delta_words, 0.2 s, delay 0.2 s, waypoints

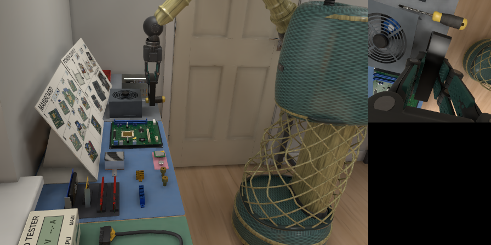R -114 472 1357, 0 100 0, 99 0 17, 24. Base. Camera 638, 3 45 89, 100 -7 0

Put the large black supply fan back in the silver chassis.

R up 42 away 10 tipaway 0 close 24 B500500500
